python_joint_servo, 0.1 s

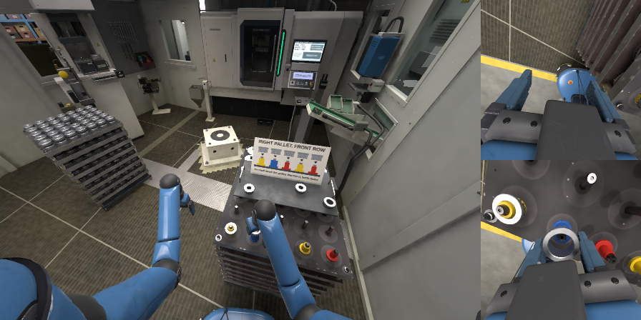R joints -26 6 115 0 -110 0, 446 -40 196, 16 8 -98, 43 -90 0, 56. L joints 14 18 96 0 -114 -14, 519 323 178, 0 0 -100, 0 -100 0, 94. Torso joints 782. Base. Camera 114 6 911, 74 5 -67, 7 -100 0
right.servo_j([-0.448, 0.103, 2.004, -0.003, -1.926, -0.002])
right.gripper.move(0.056)
left.servo_j([0.240, 0.311, 1.671, 0.000, -1.983, -0.240])
left.gripper.move(0.094)
torso.move(0.782)
base.move(0.000, 0.000, 0.000)

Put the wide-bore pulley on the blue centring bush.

right.servo_j([-0.449, 0.080, 1.967, -0.003, -1.866, -0.001])
right.gripper.move(0.044)
